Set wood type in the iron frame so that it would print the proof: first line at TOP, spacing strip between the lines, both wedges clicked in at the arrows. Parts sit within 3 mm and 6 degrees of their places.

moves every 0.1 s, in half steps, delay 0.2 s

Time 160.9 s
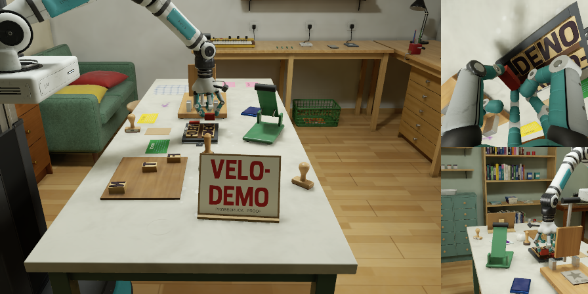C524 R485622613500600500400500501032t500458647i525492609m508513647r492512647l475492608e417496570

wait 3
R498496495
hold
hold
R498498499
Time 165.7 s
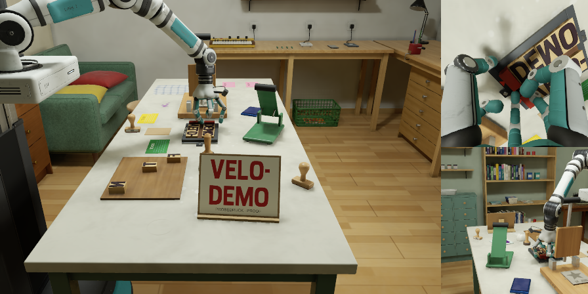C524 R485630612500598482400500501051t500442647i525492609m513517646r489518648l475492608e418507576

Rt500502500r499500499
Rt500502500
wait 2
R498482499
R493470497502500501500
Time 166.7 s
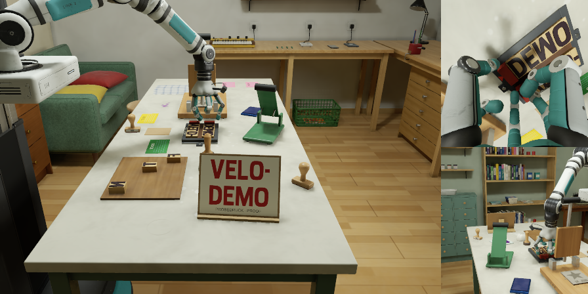C524 R480626612498599486400498501047t500446646i525492609m512517646r488516647l475492608e415498574

R422490495517500507500
R428492496514502508500
R456502497508502506500
R486514498
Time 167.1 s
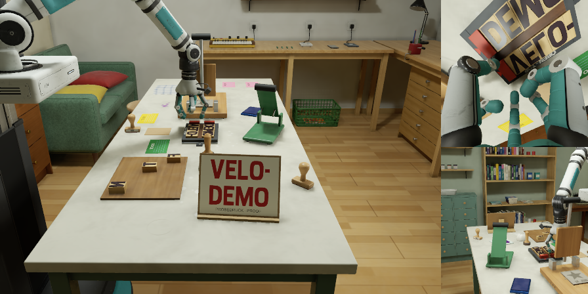C524 R463624612493600497400493500047t500446646i525492609m512517646r488516647l475492608e410486572

R498518499
R501514498
R497512497
R495514496t500499501
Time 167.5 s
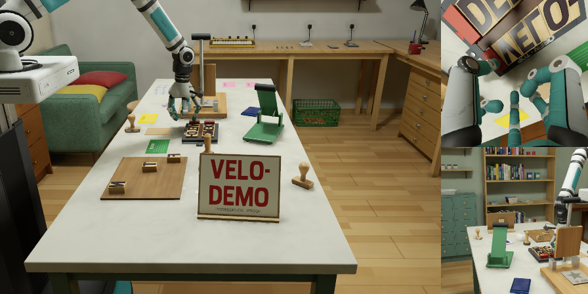C524 R459627612492600500400492501046t500447646i525492609m512517646r488516647l475492608e410488572

Rt500498502
R494508498t500497503
R494492498
R499478497t500495502
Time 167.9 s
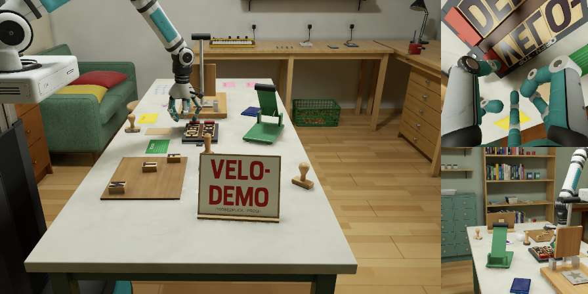C524 R460627612494600500400494501045t500449646i525492609m512517646r488516647l475492608e410487572

R528478496t500498500
R555486497t500501499
R567494496t500502498
R562496498
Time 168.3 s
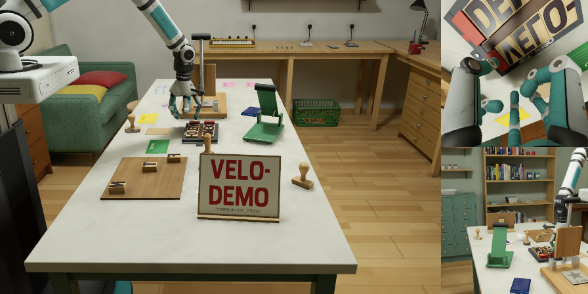C524 R464624612492600500400492501048t500445648i525492609m512517646r488516647l475492608e412489571

R536506498t500501499
R510516498
R499516497
R498512499
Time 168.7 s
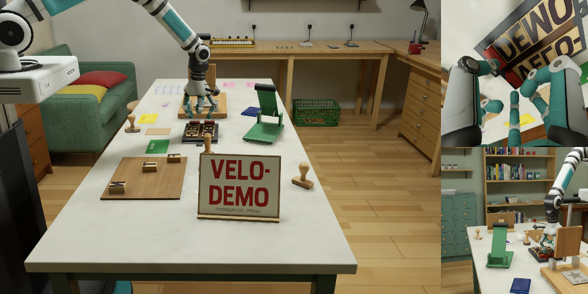C524 R474625612491600500400491501047t500447647i525492609m512517646r488516647l475492608e416495570

R496512498
R496514498t500498501
Rt500497502
R493508497t500495502
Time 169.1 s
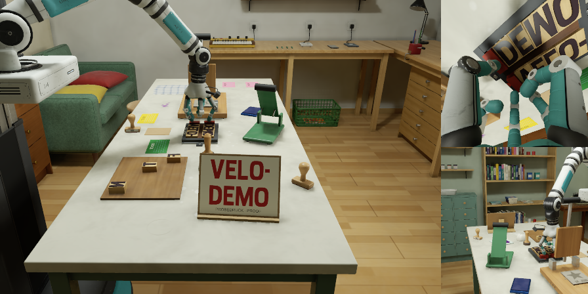C524 R475627612493600500400493501045t500449646i525492609m512517646r488516647l475492608e416496571

R493492497t500494503
R494478498t500492502
R498478499t500495501
Rt500502499
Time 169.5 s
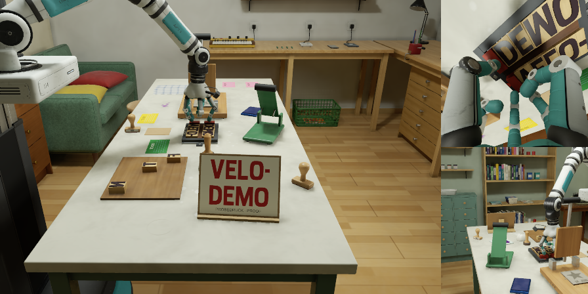C524 R475626612492600500400492501048t500445648i525492609m512517646r488516647l475492608e416495570

R497496497t500504498
Rt500504498
R499496497t500502499
R500488496
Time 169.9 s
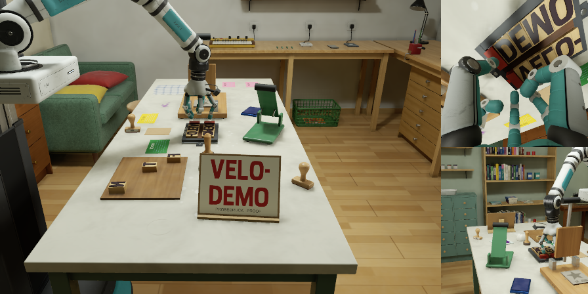C524 R475624612491600500400491501047t500446647i525492609m512517646r488516647l475492608e415494570

R503476493
R507458488501500498500
R512438481500500494500
R515422474499500491500
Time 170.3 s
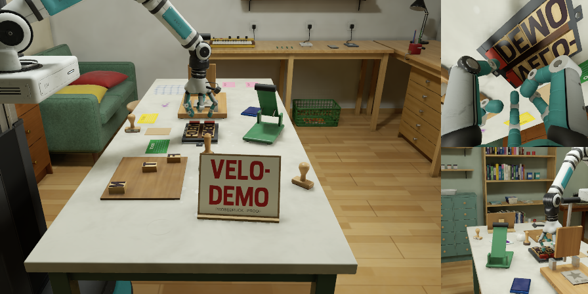C524 R476619610492600500400492501047t500447646i525492609m512517646r488516647l475492608e415491568

R518416473499500493500
R516422476500500494500
R513432479500500494500
R509450484
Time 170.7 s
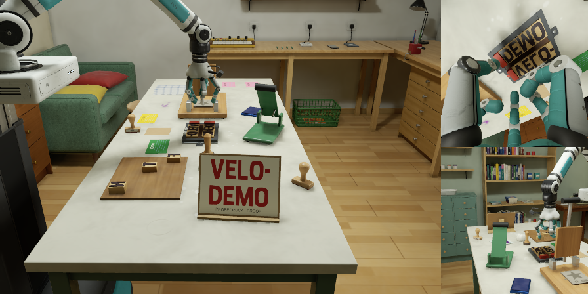C524 R480602605498600500400498501047t500447646i525492609m512517646r488516647l475492608e410480563

R506470492
R502486496
R499494497
hold
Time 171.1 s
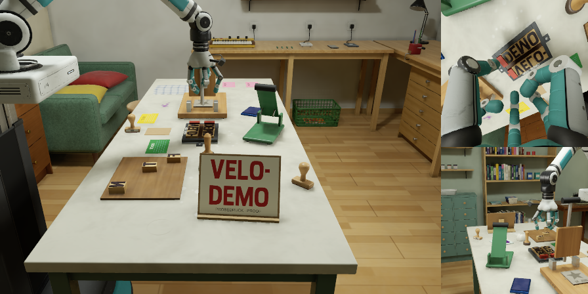C524 R482595603499600500400499501047t500447646i525492609m512517646r488516647l475492608e408476561

hold
hold
hold
hold
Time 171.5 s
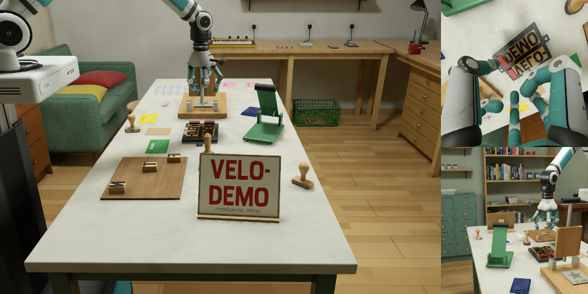C524 R482595603499600500400499501047t500447646i525492609m512517646r488516647l475492608e408476561

hold
hold
hold
hold
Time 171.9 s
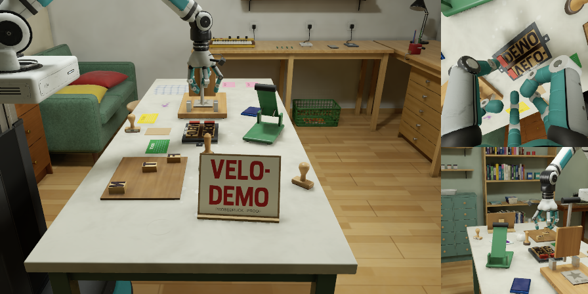C524 R482595603499600500400499501047t500447646i525492609m512517646r488516647l475492608e408476561

done
